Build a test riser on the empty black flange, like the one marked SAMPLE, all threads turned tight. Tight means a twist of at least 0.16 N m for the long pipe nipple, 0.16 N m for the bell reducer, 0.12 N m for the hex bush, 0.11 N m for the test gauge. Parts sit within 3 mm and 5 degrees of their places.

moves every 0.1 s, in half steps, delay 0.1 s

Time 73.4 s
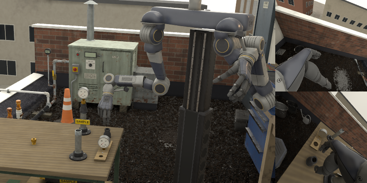C516 R469675692500600500489500401056t514511624i524582625m507582625r490540566l479539559e542622705 L586578546425566492472480594096t515512623i521394624m504394625r487393622l472396602e652603604

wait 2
R500516502t501504500i500497500m500497500
R500536502t501505500i500498500m500498500
R500546502500498500500t502517499i500492500m500493499r500500498l500500499
R500546502t500503500i500498500m500499500r500500501l501500500
R502540502t501513498i500492499m500493499r500500499l501500499
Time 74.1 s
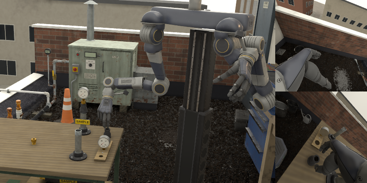C516 R469682692500600500490500401041t516521624i524577625m507578624r490540565l478539559e541623704 L586578546425566492472480594096t515512623i521394624m504394625r487393622l472396602e652603604

R502530502t499493501i500501500m500501501r500500501l500500501
R500518502m500501501
R500508502l500500501
Ri500502500
hold
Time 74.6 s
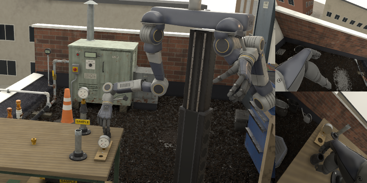C516 R469688692500600500490500401047t515516624i524577625m507578625r490540566l479539560e540623704 L586578546425566492472480594096t515512623i521394624m504394625r487393622l472396602e652603604

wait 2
Rt500509500i500492500m500491500
Rt500513500i500488500m500488500
Rt500513500i500488500m500487500
Rt501504499i500498500m500498499
Rt502515495i499494498m499494496r500500498l500500498
